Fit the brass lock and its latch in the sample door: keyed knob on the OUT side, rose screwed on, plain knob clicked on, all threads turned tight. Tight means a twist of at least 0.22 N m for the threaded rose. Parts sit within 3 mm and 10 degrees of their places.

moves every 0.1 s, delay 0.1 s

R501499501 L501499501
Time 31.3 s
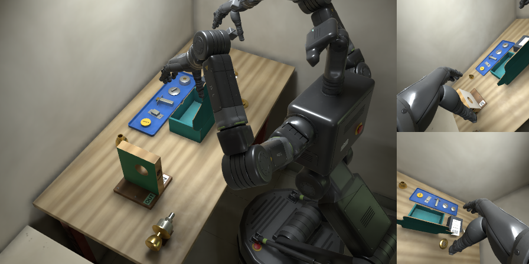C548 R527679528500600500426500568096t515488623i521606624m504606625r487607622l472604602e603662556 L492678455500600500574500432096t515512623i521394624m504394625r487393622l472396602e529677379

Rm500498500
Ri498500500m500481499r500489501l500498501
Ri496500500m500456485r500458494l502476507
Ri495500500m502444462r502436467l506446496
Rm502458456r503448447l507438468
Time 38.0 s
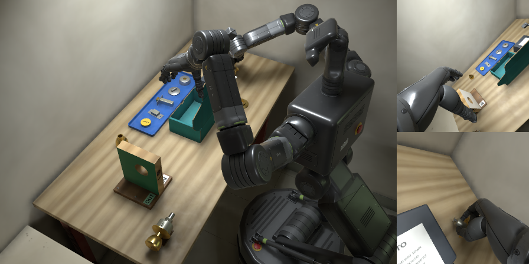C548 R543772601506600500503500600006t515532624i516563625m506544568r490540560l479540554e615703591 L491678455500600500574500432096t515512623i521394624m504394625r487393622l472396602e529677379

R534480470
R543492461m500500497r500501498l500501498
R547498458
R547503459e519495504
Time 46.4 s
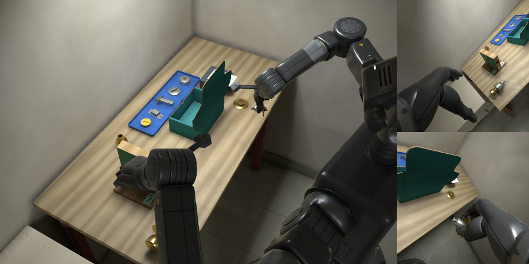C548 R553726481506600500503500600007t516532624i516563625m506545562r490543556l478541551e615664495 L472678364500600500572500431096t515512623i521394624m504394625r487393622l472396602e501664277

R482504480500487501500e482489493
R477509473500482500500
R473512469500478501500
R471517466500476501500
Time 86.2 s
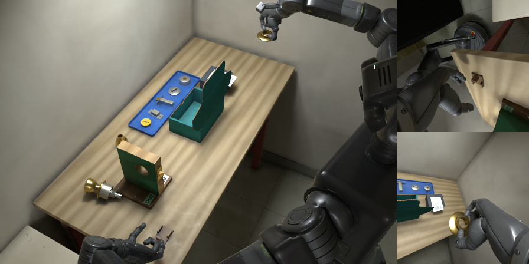C548 R563690537500600500470500596022t517521607i517571608m507545563r490543556l478541551e646657495 L462764382534538586444435551066t515494625i525412626m506412626r490460564l479461559e486700302

L493479506499512530500r500499501
L493481506499513530500r500499501
L493483507498514530500
L493484508498515530500
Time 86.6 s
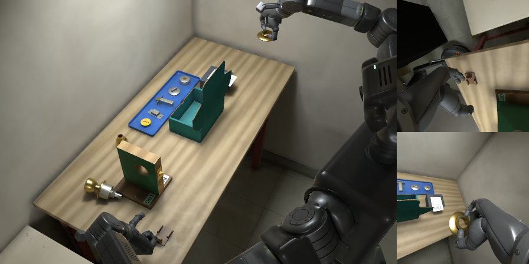C548 R563690537500600500470500596022t517521607i517571608m507545563r490543556l478541551e646657495 L459757384530552580483420558068t515495624i524412626m506411625r490460566l479460559e486694298

L493485507497516529500
L493486508496517528500
L493487508496517528500
L493487508496519527500
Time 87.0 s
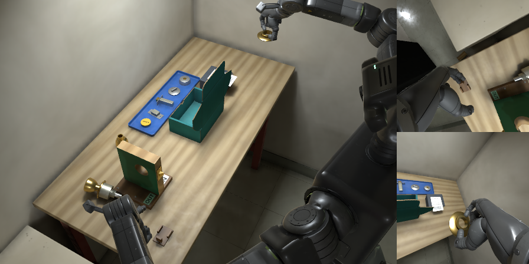C548 R563690537500600500470500596022t517521607i517571608m507545563r490543556l478541551e646657495 L456753387523566572528425560068t515495624i524412626m506411625r490460566l479460559e486691297

L493488508495520526500
L493489508494520525500
L493490509494521525500
L493491508494522524500
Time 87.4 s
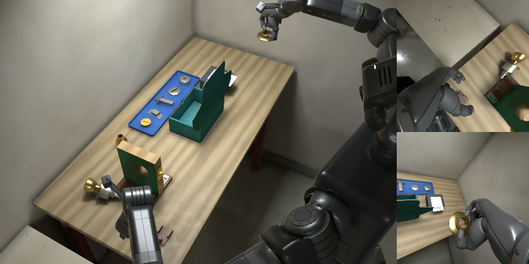C548 R563690537500600500470500595022t517521607i517571608m507545563r490543556l478541551e646657495 L453749390516577561566445551068t515495624i524412626m506411625r490460566l479460559e485691298

L493492509493523523500
L493493508492524522500
L493493509492524520500e498497502
L493494508492525519500
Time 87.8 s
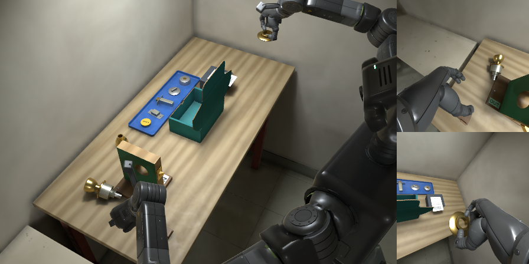C548 R563690537500600500470500595022t517521607i517571608m507545563r490543556l478541551e646657495 L449746393509587549592474529068t515495624i524412626m506411625r490460566l479460559e485691299

L493494508491525519500
L493496508490526518500
L493497509490526517500
L492498509489527516500
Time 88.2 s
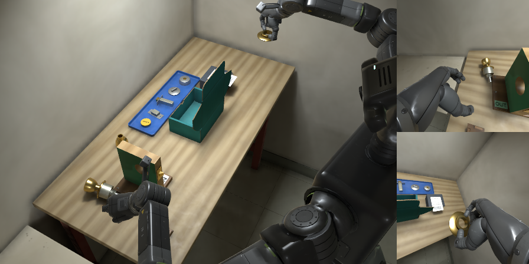C548 R563690537500600500470500596022t517521607i517571608m507545563r490543556l478541551e646658495 L446745396501593536600500497068t515495624i524412626m506411625r490460566l479460559e484691300

L493498508488527515500
L493498508488527513500
L494498509487528512500
L493500509487527511500
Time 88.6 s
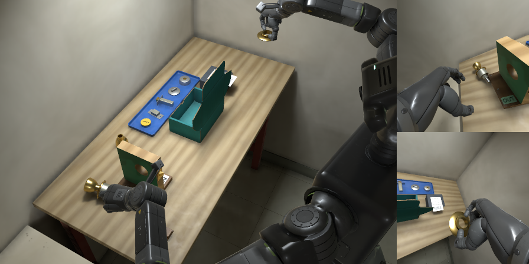C548 R563690537500600500470500596022t517521607i517571608m507545563r490543556l478541551e646658495 L442745399493597522590515459068t515495624i524412626m506411625r490460566l479460559e484690302

L494500508487527510500
L494501508487526508500e495493509
L494502507487526507500
L494502507487525506500
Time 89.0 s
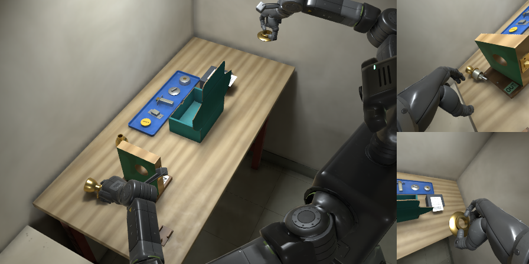C548 R563690537500600500470500595022t517521607i517571608m507545563r490543556l478541551e646657495 L439746402486599508567515428068t515495624i524412626m506411625r490460566l479460559e482689305

L495503507486524505500
L495502507486523504500
L495503507486524504500
L495504507486524503500
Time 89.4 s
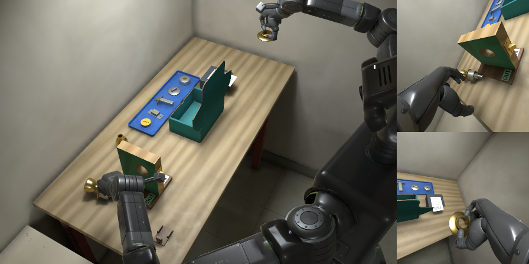C548 R563690537500600500470500595022t517521607i517571608m507545563r490543556l478541551e646657495 L437747405481598495540503408068t515495624i524412626m506411625r490460566l479460559e479688312

L495505507485524502500
L495505507484524501500
L494506507483524500500
L494507507484522500500
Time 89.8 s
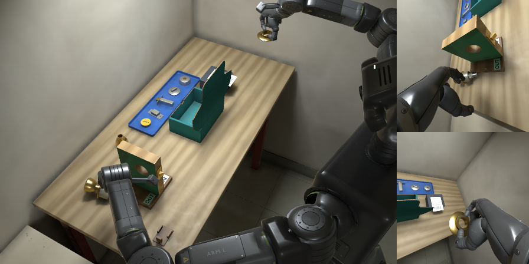C548 R563690537500600500470500596022t517521607i517571608m507545563r490543556l478541551e646657495 L434750407475595482509484402068t515495624i524412626m506411625r490460566l479460559e477687323

L495507506487519500500
L496506504491513500500
L497504503494508500500
L499502501497504500500
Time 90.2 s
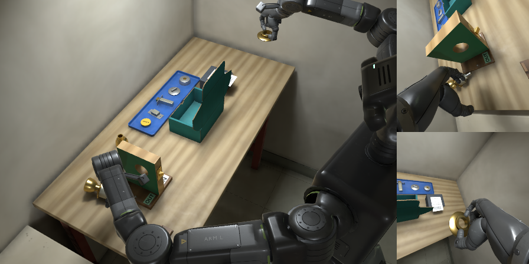C548 R563690538500600500470500595022t517521607i517571608m507545563r490543556l478541551e646657495 L432753409470592473486468406068t515495624i524412626m506411625r490460566l479460559e476688333

hold
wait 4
L500499499
hold
hold
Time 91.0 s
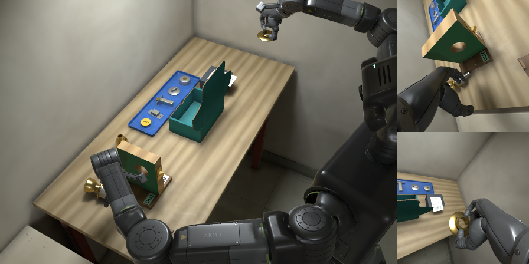C548 R563690537500600500470500596022t517521607i517571608m507545563r490543556l478541551e646657495 L431753410470591472484466407068t515495624i524412626m506411625r490460566l479460559e476688334

hold
B503501500
B513502500
B527505501
B539507501
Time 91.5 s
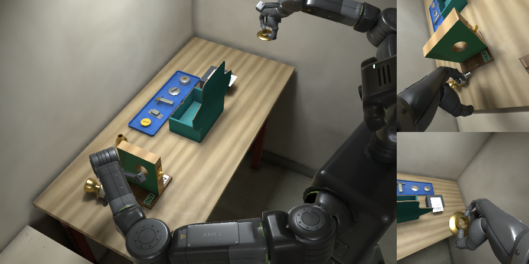C548 R561689539500600500470499595022t517521607i517571608m507545563r490543556l478541551e642657498 L429752411469591473484467407068t515495624i524412626m506411625r490460566l479460559e472688337

L495504503 B543508501
B538506501
B527504501
hold
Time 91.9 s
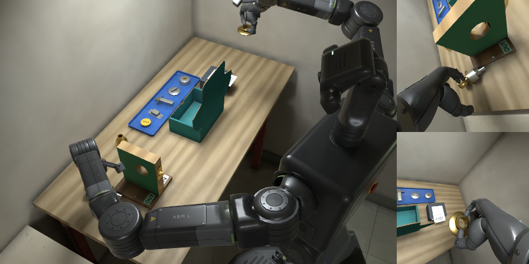C548 R543691550501600499470501595022t517521607i517571608m507545563r490543556l478541551e629657507 L412755422470591472484466407068t515495624i524412626m506411625r490460566l479460559e459688345

hold
hold
L502498499
hold
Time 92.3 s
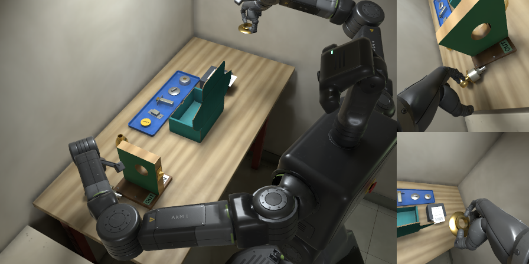C548 R547688548500600501470499595022t517521607i517571608m507545563r490543556l478541551e629657507 L415752419469591473485467407068t515495624i524412626m506411625r490460566l479460559e459688344

hold
hold
hold
hold
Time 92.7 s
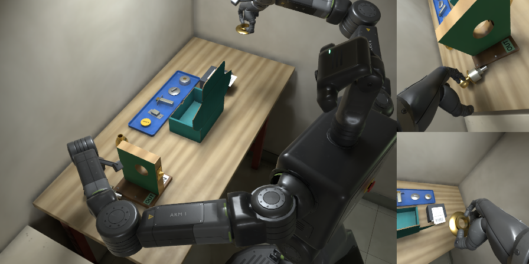C548 R545690550501600500470500595022t517521607i517571608m507545563r490543556l478541551e628657507 L413754421470591472484466407068t515495624i524412626m506411625r490460566l479460559e459688345

hold
hold
L502505503501500500500
L505511507502501499500
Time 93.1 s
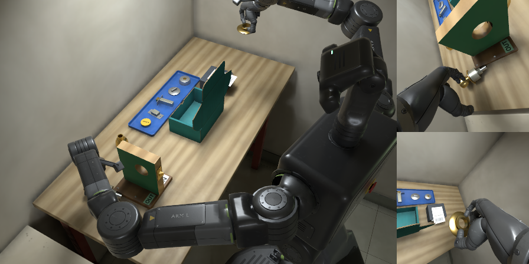C548 R545690549500600500470500595022t517521607i517571608m507545563r490543556l478541551e629657507 L414754421470591473485467407068t515495624i524412626m506411625r490460566l479460559e459689345

L510520513504502499500
L513527517505502499500
L515533519505502499500
L513533518505502498500
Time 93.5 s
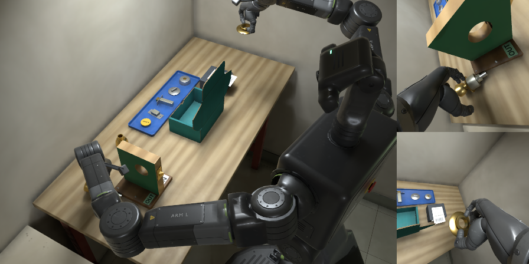C548 R545690549500600500470500595022t517521607i517571608m507545563r490543556l478541551e629657507 L418764427471593478482472406068t515495624i524412626m506411625r490460566l479460559e460694348

L509531513504502499500
L503528507503501499500
Rt502504499 L499523501
L497519498501500500500
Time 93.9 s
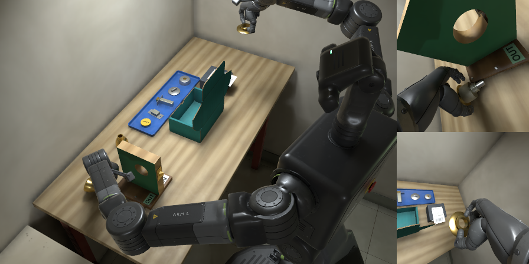C548 R545690549500600500470500595022t517521607i517571608m507545563r490543556l478541551e629657507 L420775431472594482480476405068t515495624i524412626m506411625r490460566l479460559e462701352

L497513498
L498507498
hold
hold
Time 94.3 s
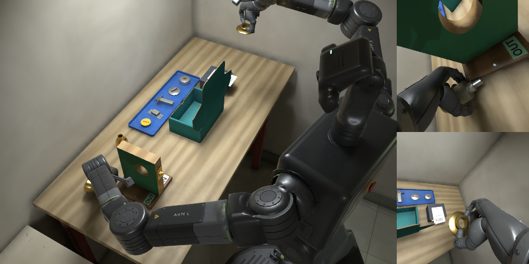C548 R545690549500600500470500595022t518521607i517571608m507545563r490543556l478541551e629657507 L419779431472594483480477405068t515495624i524412626m506411625r490460566l479460559e462703353

hold
L500501499t500495500i499504500m500505500
Rt499504498 L499502500
L499502500t500495500i500504500m500505500
Lt500495500i500504500m500505500
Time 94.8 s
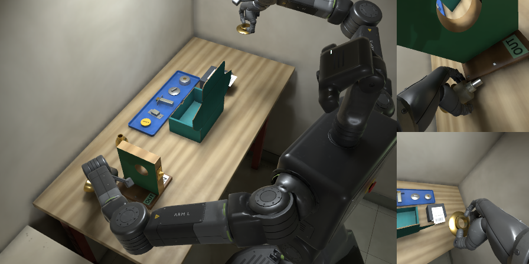C548 R545690549500600500470500595022t518521607i517571608m507545563r490543556l478541551e629657507 L419780431472594483480477405060t515490624i523415626m506416625r490460566l479460559e463704354

Lt500495500i500504500m500505500
L501500499i500505500m500505500
Lt500496500i500505500m500505500
Lt500496500i500505500m500505500
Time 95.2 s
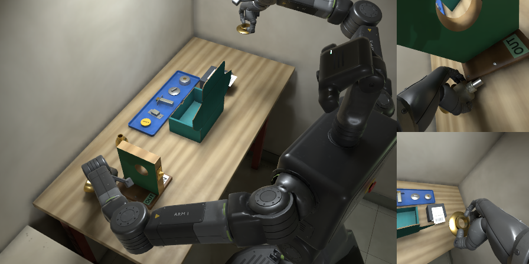C548 R545690549500600500470500595022t518521607i517571608m507545563r490543556l478541551e629657507 L419780431472594483480477405050t515486624i524421626m506421625r490460566l479460559e463704354

Lt500501500i500505500m500499500
Lt500491499i500505499m500504499
Lt502468492i499515497m500514496r500500498l500500498
Lt505449480i498525493m500524491r500500497
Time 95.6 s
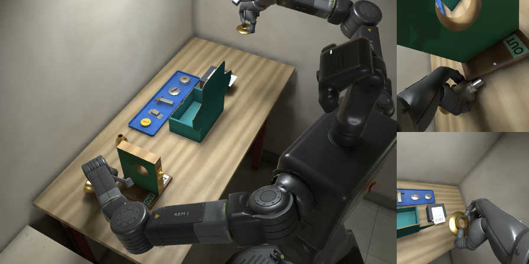C548 R545690549500600500470500595022t518521607i517571608m507545563r490543556l478541551e629657507 L419780431472594483480476405046t515485624i524424625m506424625r490460565l479460559e463704354

L501498499t506445475i497528492m499526490l500500497
L501495499t506444474i497530491m499528489r500500497
L500491498i497531490m499529489r500500497l501499498
L499487497l501499498e497491496
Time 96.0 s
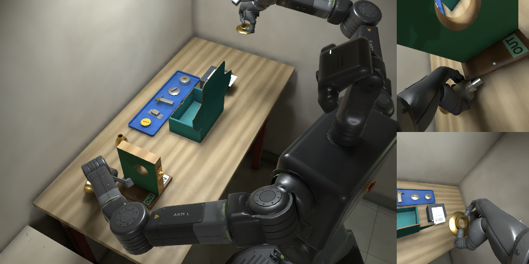C548 R545690549500600500470500595022t518521607i517571608m507545563r490543556l478541551e629657507 L418780431472594483480476405044t515483624i524424625m507424625r490460561l479460556e462703354

L498485495500500501500r500500497l501499498
L498485494
L498487494t508445473r500499497l500500498
L499491496
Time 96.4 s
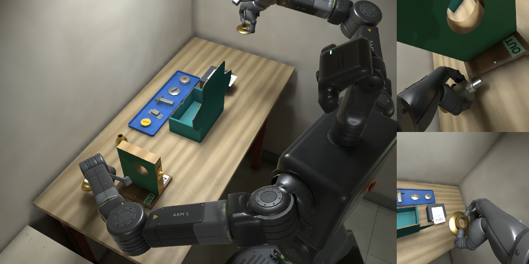C548 R545690549500600500470500595022t518521607i517571608m507545563r490543556l478541551e629657507 L418775429471594482480476405044t514483624i526425625m508424625r491459559l479459553e461700351

L499494497i495529491l499500498
Lr499499498
hold
hold
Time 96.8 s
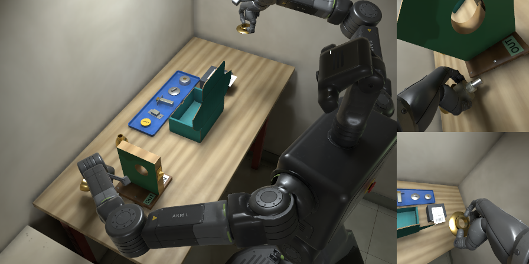C548 R545690549500600500470500595022t518521607i517571608m507545563r490543556l478541551e629657507 L417774428471594482480476405044t515483624i524424625m507424625r490458556l478459551e461699350

L503496495501499500500
L506494489501498500500
L510492482503495501500
L514490479504493501500
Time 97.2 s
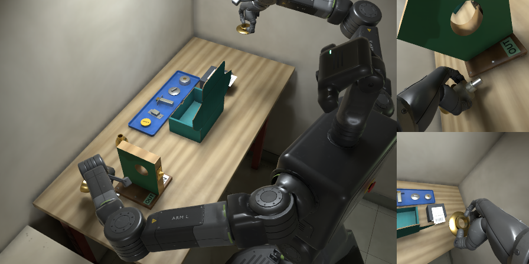C548 R545690549500600500470500595022t518521607i517571608m507545563r490543556l478541551e629657507 L419772425471594483483478404044t516483624i524424625m507424625r490458556l478459551e461698345

L518489477506489501500
L522489477507487501500
Rt499504499 L523491478507485501500
L523492482508485501500
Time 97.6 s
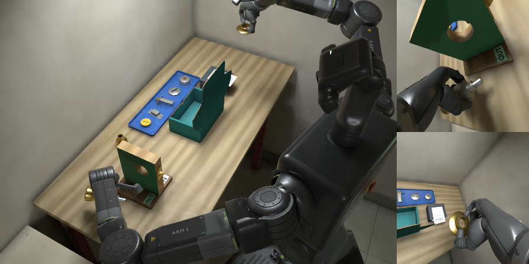C548 R545690549500600500470500595022t517521607i517571608m507545563r490543556l478541551e629657507 L426769416472595487499486401044t516483624i524424625m507424625r490458556l478459551e462696329

L523493484508484501500
L524494485508485501500
L524494486507485501500
L525494486507484500500
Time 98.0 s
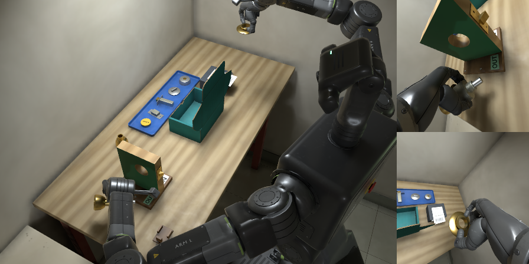C548 R545690549500600500470500595022t517521607i517571608m507545563r490543556l478541551e628657507 L435767410473596491519496402043t516483624i524424625m507424625r490458556l478459551e465695318

L525494486508483500500
L526495486508483500500
L527496486509482500500
L528496486509481500500e508501486
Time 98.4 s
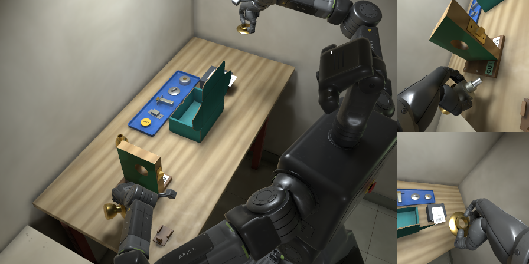C548 R545690549500600500470500595022t517521607i517571608m507545563r490543556l478541551e628657507 L445766405475597496541507409043t516483624i524424625m507424625r490458556l478459551e469696310

L529497485509480499500e507501489
L530497486509480499500
L531499486509480498500
L531501486510479498500
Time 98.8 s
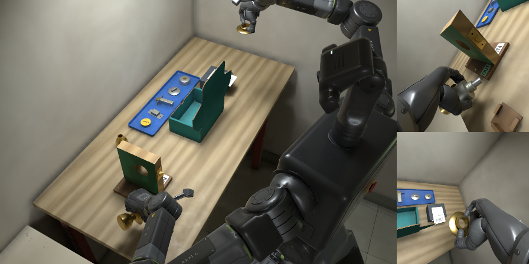C548 R545690549500600500470500595022t517521607i517571608m507545563r490543556l478541551e628657507 L457765400477597501564516425043t516483624i524424625m507424625r490458556l478459551e472697306

L530503486510479498500
L529506488509480498500
L525509490507483498500
L520510492505487498500
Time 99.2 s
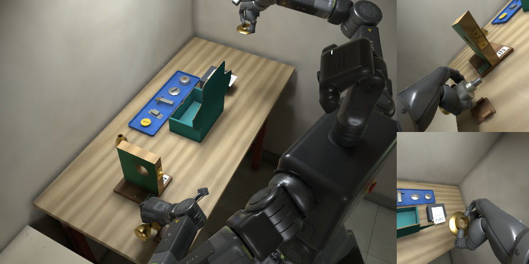C548 R545690549500600500470500595022t517521607i517571608m507545563r490543556l478541551e628657507 L468768395478597508582522447043t517483624i524424625m507424625r490458556l478459551e474703306

L514510494503492499500
L509508496502495499500
L505505498
hold
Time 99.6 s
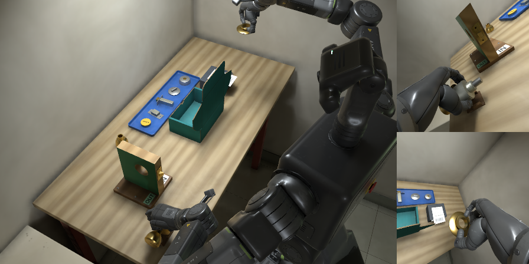C548 R545690549500600500470500595022t517521607i517571608m507545563r490543556l478541551e628657507 L472771394479597509586523455043t517483624i524424625m507424625r490458556l478459551e475707307

L501499500499500500500
hold
L500498500
hold
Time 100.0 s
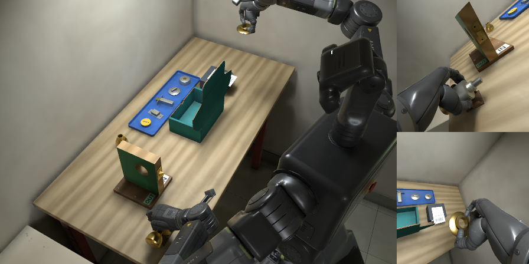C548 R545690549500600500470500595022t517521607i517571608m507545563r490543556l478541551e628657507 L472771394479597508586523455043t517483624i524424625m507424625r490458556l478459551e475708307

L500498499
hold
L501500499500501501500
L501502499500501502500t505445473r500499500l500499499
L501505499500502504500
L500506499501503505500
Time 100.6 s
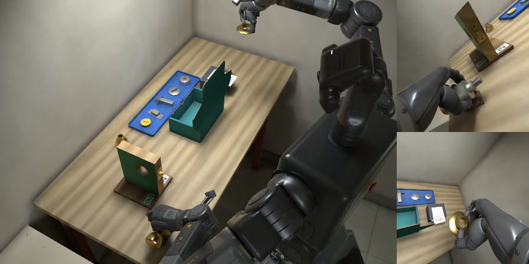C548 R545690549500600500470500595022t517521607i517571608m507545563r490543556l478541551e628657507 L472772394477597509585525454043t516483624i524424625m507424625r490458556l478458551e475708307

L501507499501503504500
L501507499500502503500
L501507500500501502500
L500506500e499502503
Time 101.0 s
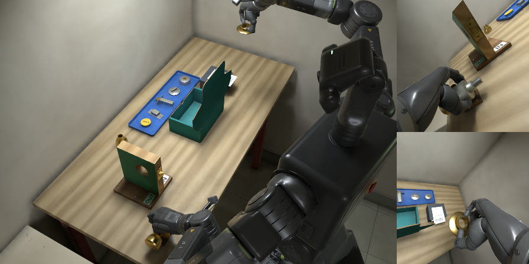C548 R545690549500600500470500595022t517521607i517571608m507545563r490543556l478541551e628657507 L472776393473596510582529451043t516483624i523424625m507424625r490457556l478458550e476710307

L500504500
L500502500
hold
hold
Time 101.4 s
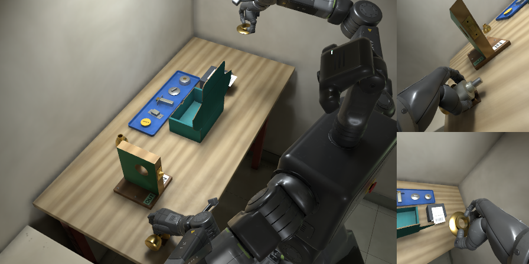C548 R545690549500600500470500595022t517521607i517571608m507545563r490543556l478541551e628657507 L472777394472596511582529451043t516483624i523425625m507424625r490457556l478458550e476710308

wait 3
Lt501469492i499515497m499515496
Lt500499500i500501500m500501500
Lt500501500i500499500m500499500
L500500499t500501500i500498500m500499500
Lt500500499i500498500m500498500
